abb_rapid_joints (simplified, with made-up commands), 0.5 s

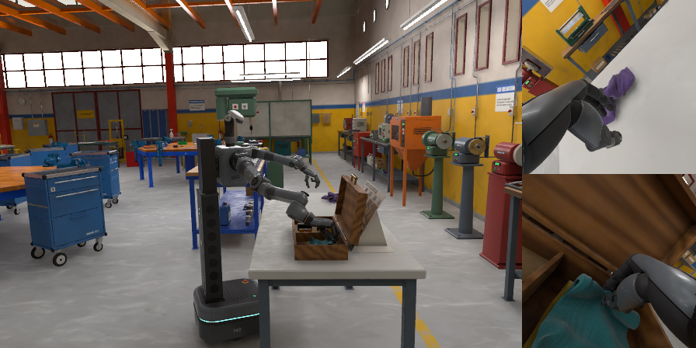R joints 3 65 50 29 82 -50 -61, 322 -901 855, 34 -18 -92, 81 -44 39, 0, tips 15 39 124, 24 54 126, 6 53 125, -13 42 58. L joints 70 60 -77 91 76 -38 17, 693 150 903, 4 -3 -100, -82 57 -5, 39, tips 17 -19 124, 26 -75 125, 6 -75 125, -13 -40 67. Torso joints 621. Base. Camera -480 -2454 1429, 28 95 -15, 96 -29 -3
T_ROB_R: MoveAbsJ [3.5,65.5,49.7,29.4,82.3,-50.2,-61.1], v10, fine, tool0;
T_ROB_R: g_MoveTo 0.0;
T_ROB_R: Set_thumb [15.1,38.6,124.0];
T_ROB_R: Set_index [24.0,53.6,125.5];
T_ROB_R: Set_middle [5.6,53.2,124.8];
T_ROB_R: Set_ring [-13.5,42.3,57.6];
T_ROB_L: MoveAbsJ [69.9,59.5,-77.0,91.1,76.1,-38.1,16.9], v10, fine, tool0;
T_ROB_L: g_MoveTo 39.5;
T_ROB_L: Set_thumb [16.7,-18.9,123.6];
T_ROB_L: Set_index [26.1,-74.9,124.7];
T_ROB_L: Set_middle [5.6,-74.9,124.7];
T_ROB_L: Set_ring [-13.1,-39.8,66.5];
Set_torso [620.9];
Set_base [0.0,0.0,0.0];

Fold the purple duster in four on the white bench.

T_ROB_R: g_MoveTo 20.4;
T_ROB_R: Set_thumb [16.9,28.2,123.4];
T_ROB_R: Set_index [25.1,65.1,124.2];
T_ROB_R: Set_middle [5.6,64.7,124.2];
T_ROB_R: Set_ring [-13.3,41.2,66.4];
T_ROB_L: g_MoveTo 39.7;
T_ROB_L: Set_thumb [16.8,-18.7,123.6];
T_ROB_L: Set_index [25.6,-75.0,124.7];
T_ROB_L: Set_middle [5.6,-75.0,124.6];
T_ROB_L: Set_ring [-13.3,-39.7,66.7];
Set_base [0.1,0.0,0.0];
